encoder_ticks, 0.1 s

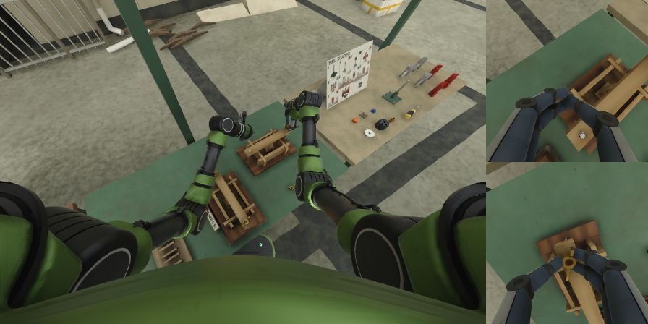R joints 5 29 78 14 -70 158, 701 -245 160, -1 0 -100, -96 -29 1, 11, tips 0 -13 145, 12 14 146, -12 14 147. L joints -18 15 98 37 -79 89, 625 -11 184, 52 -10 -85, -20 -98 -1, 0, tips 0 4 145, 12 -6 146, -12 -4 147. Torso joints 708. Base. Head 0 62. Camera 100 0 875, 47 0 -88, 0 -100 0
2100,2377,2941,2212,1249,3845,11,0,-13,145,12,14,146,-12,14,147,1846,2213,3168,2465,1144,3056,0,0,4,145,12,-6,146,-12,-4,147,708,0,0,2048,2049,2752

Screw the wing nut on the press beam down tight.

2100,2374,2941,2214,1255,3843,0,0,-6,142,12,8,143,-12,7,145,1764,2249,3097,2478,1170,3028,0,0,2,145,12,-5,146,-12,-2,146,708,0,0,2048,2049,2752
